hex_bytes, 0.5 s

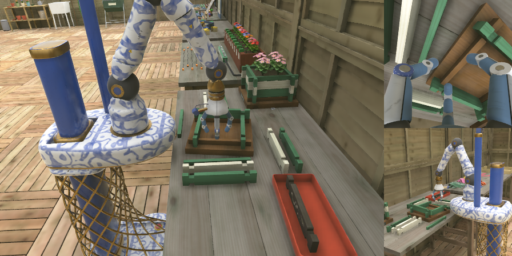R 71 547 921, 1 100 1, 6 -1 100, 63, tips 0 -28 147, 39 22 147, -39 23 146. Base. Camera 661, -3 49 87, 100 5 0

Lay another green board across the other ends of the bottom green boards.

8562599077EF7FB7808E6800800800800800800800800800800800800
